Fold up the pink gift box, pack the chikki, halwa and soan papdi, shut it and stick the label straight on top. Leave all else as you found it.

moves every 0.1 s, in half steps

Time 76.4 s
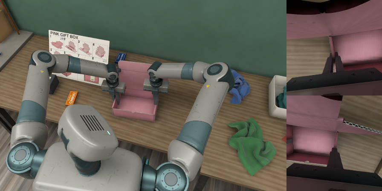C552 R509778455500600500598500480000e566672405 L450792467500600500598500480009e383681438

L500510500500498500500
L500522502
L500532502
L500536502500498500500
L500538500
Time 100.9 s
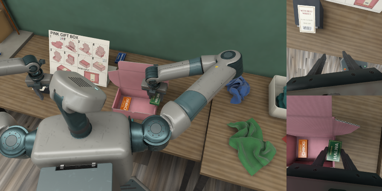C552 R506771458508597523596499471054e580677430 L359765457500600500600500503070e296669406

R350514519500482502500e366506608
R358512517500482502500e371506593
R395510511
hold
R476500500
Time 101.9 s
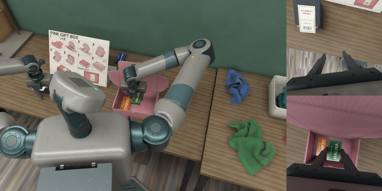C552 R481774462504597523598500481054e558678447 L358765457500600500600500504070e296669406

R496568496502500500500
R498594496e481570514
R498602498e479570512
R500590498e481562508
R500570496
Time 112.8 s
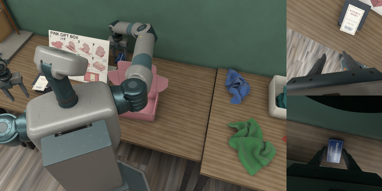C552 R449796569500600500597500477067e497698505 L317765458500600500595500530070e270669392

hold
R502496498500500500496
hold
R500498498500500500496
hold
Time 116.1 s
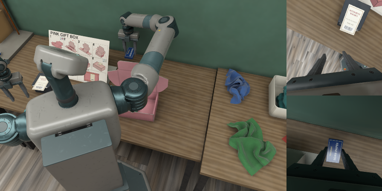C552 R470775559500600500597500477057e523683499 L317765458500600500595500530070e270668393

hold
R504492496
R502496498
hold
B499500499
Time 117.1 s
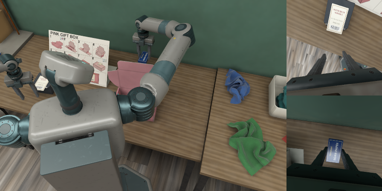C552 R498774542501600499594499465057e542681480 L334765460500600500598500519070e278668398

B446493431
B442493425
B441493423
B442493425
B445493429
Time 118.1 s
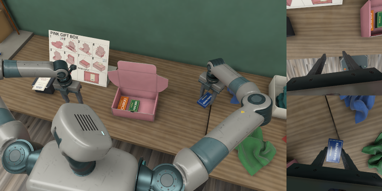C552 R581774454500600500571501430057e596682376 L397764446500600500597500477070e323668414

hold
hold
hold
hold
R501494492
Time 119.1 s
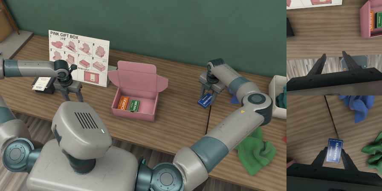C552 R580774455500600500571500430057e596681374 L397765447500600500597500477070e324668414

hold
hold
hold
R457492490500492500500
R413488482500484500500
R376482475500478500500
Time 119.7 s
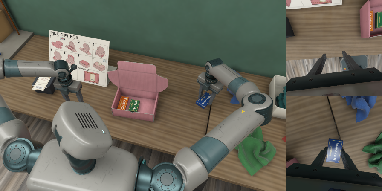C552 R576773454500600500573500432057e596681375 L397765447500600500597500477070e324668414

R362480471500474500500e478482526
R356480471500474500500e471482534
R356482473500472502500e464480539
R355484477500472502500e455486548
R355484485500472502500e447488555
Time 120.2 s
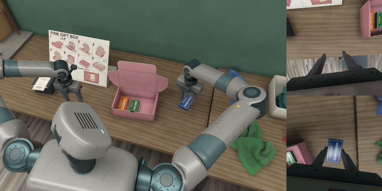C552 R549770450500600500584500445057e591677380 L397765447500600500597500477070e324668414

R356486495500474502500e436494564
R355488503500474500500e425492570
R355492509500474500500e417498573
R354494513500474500500e409502574
R356498517500472502500e403508574
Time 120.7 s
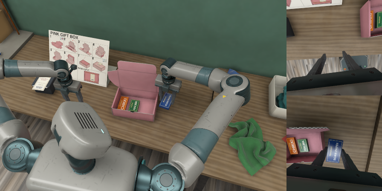C552 R521768451501600500592499461057e578675393 L397765447500600500597500477070e324668415

R358506521500472502500e397512571
R365524530500472502500
R378538535502474500500
R413536528502480500500
hold
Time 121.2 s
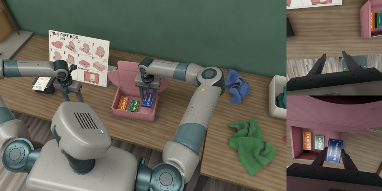C552 R496773457500600499598499478057e559679406 L397765447500600500597500477070e324668414

R481508506
hold
hold
hold
hold
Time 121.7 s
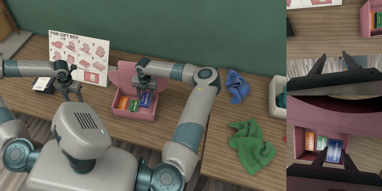C552 R494774458500600500598500480057e557681407 L397765447500600500597500477070e324668414

hold
R502534498
R504568500e489548507
R504598500e481562510
R504602502e481564508
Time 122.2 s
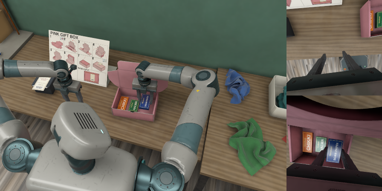C552 R494782459500600500598500480057e556685408 L397765447500600500597500477070e324668414

R502588500e486558505
R502568498e486546505
R502542496
R500520498500500500510
R500508498500500500506
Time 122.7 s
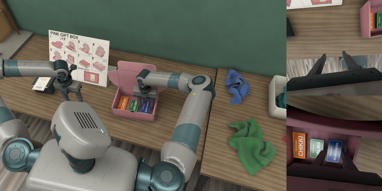C552 R494795459500600500598500480058e554693408 L397765447500600500597500477070e324668414

hold
hold
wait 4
R504498498
hold
hold
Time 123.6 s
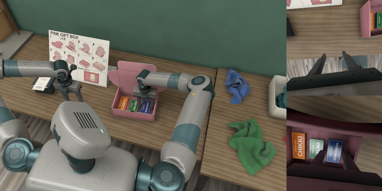C552 R494796459500600500598500480063e554693408 L397765447500600500597500477070e324668414

hold
hold
R500454496 L525490534504528502496
R500410496 L550480571509558507500
R500370496500498502500e517424493 L571472603513582509500
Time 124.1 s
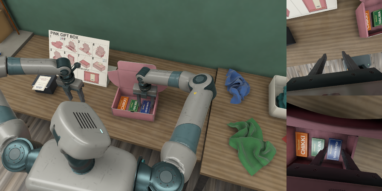C552 R494788459500600500598500480063e555691408 L400763453499600502592502462066e327667417

R501356494500492502500 L582470614515594511500e600480567
R495354484500474500500 L584468618515596509500e601482561
R488352475500454500500 L586468620517598510500e599486557
R484354478498434500500 L586468620517598510500e594492551
R483356490498422500460 L586468620517598510500e592498546
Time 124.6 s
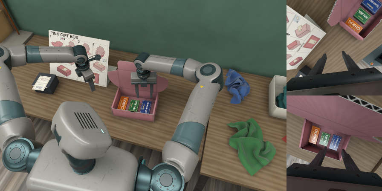C552 R493761456500600500600500504063e558673406 L417758476497599513551513415066e345664428

R485354507498414500460 L586468620517598510500e589504542
R484356519500412500460 L586470620517598510500e587508538
R486356525500412500475 L588468620517598510500e587514536
R484356527500412500500 L584470614517594510500e585520534
R485358533500412500500 L561476582513570507500e566518526
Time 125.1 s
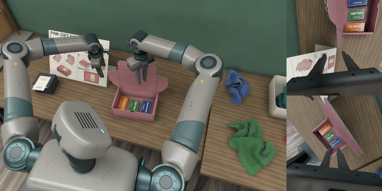C552 R490733461500600500581500558023e555661405 L433753499503597523489523403066e362665435

R484366541500410500500 L536484547
R480392564500408500500 L514492519
R476424588500408498500
R477470600500416498500
R479506595500430498500
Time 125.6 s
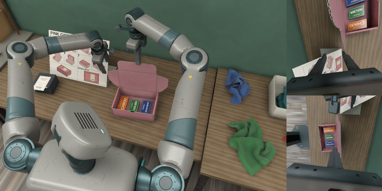C552 R486717475500600499535501594000e541657409 L436751503505597525477526406066e366666437

R488520567502454500500
hold
hold
R502502500
hold
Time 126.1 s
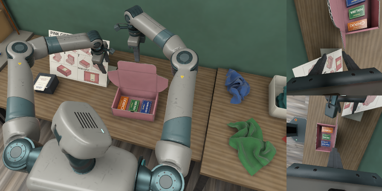C552 R485719482500600500520500598000e533660412 L437751503505597525477526406066e366666437

hold
hold
hold
L502498496
L504496496
hold
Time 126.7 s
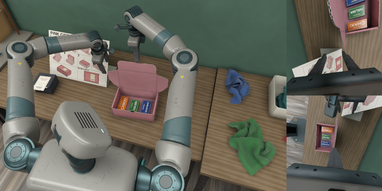C552 R485719482500600500521500598000e533660412 L437751503505597525477526406066e366666437

hold
hold
hold
R500512496 L500498496
R500524496
R500528496
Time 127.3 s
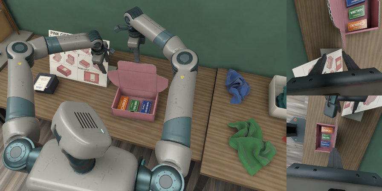C552 R484722482500600500521500598000e533661412 L437751503505597525477526406066e366666437

R501520494
R498510478e510500499
R494504459
R491508445
R491514439
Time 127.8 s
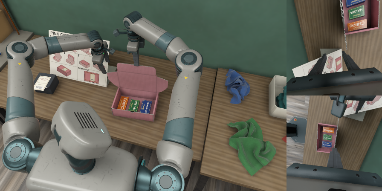C552 R483723477500600501521499598000e537661411 L437751503505597525477526406066e366666437

R491528441
R491542443
R493562449
R494582457498498500500e522538502
R497598472
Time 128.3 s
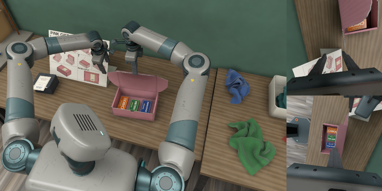C552 R481731467500600501520499598000e544663409 L437751502505597525477526406066e366666437

R497592484
R499576490
R500566496
R503562506
R504558518
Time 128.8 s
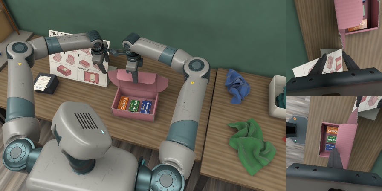C552 R481745466500600500520500598000e546670410 L437751503505597525477526406066e366666437

R508552527
R508542527
R506528521
R503510506
R499478484e500482498
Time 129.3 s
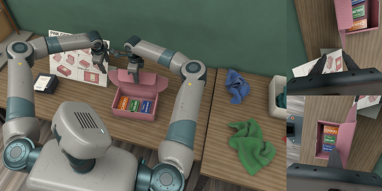C552 R482751470500600500520500598000e544675412 L437751503505597525477526406066e366666437

R495446465
R495422467
R498414478
R501412492
R508416499500500500540
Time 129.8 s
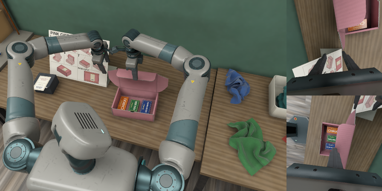C552 R481737466500600500520500598002e545667410 L437751503505597525477526406066e366666437

R546430504508500499540e532464481
R590446506514498497540e569468466
R628468508518498496526e598480455
R646486509518498496500e607496449
R652500510516498495500e605506447
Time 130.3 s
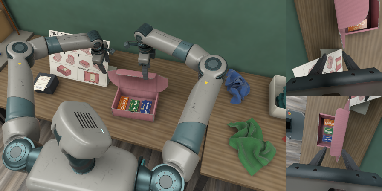C552 R500729468502600510519490598066e558661403 L437751503505597525477526406066e366666437

R651508514516498497500e601512445
R649518519516498497500
R643528523514498497500 L500498498
R621554537514498495500
R598580549514498495500
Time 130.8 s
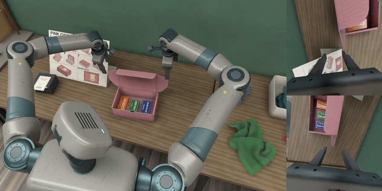C552 R527734473504598519517480596066e576665393 L437751503505597525477526406066e366666437

R567604562512498495500
R542612566510498497500e490566519
R524586550e486550517
R509548529506500499500
hold
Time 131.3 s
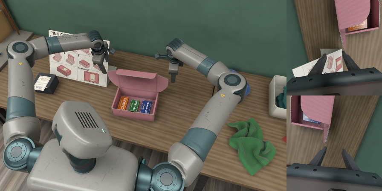C552 R534751483505597524516475596066e577676394 L437752503505597525477526406066e366666437

hold
hold
R500500498
hold
hold
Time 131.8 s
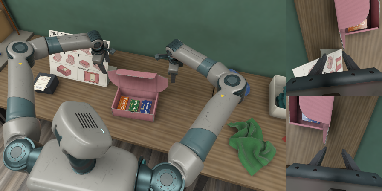C552 R534751483506597525516474595066e577676394 L437751503505597525477526406066e366666437

R498498498
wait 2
R486498499 L509498493
R474498498 L517498487
R469498487 L518498478
R474498476 L511498467
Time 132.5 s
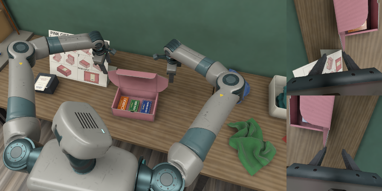C552 R532751483506597525516474595066e575676395 L439751502505597525477526406066e367666437

R477496462 L506496456
R474496453500496500500 L507496448500502500500
R462496452500488498500 L517496441500512502500e500488498
R450494455498476496500 L531496441500522504500
R437496462492470495500 L545496442495530508500
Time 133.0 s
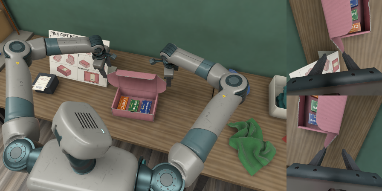C552 R527751475506596526511474596066e578675393 L440751493505597525472526407066e365663436

R435500468488464497500 L549500446489534507500
R434504478486462505500 L554504455486538503500
R435506484485460513500 L556506463482540494500
R438506492486458521500e485520513 L555506471481542486500
R444504497488458525500e489528511 L552504477480542480500
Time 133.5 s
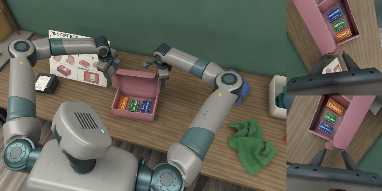C552 R515752471497598518487482598066e574676396 L449752484509598515450518415066e369665437

R450502501491458529500 L546502482480542476500
R444502501493456532500 L554502481480544472500
R435502504495454532500 L560504481482546472500
R459504504496460526500 L541504490486542477500e511548509
R478500502498472520500 L523500494492528481500
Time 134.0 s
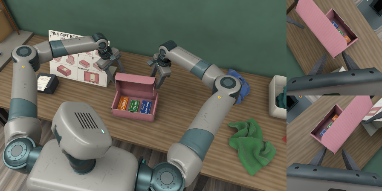C552 R507753472475597509464483592066e574683397 L457753482526597498431517430066e368674438

R488500499499484512500 L512498495495516488500
R494498497 L504498496
hold
hold
hold
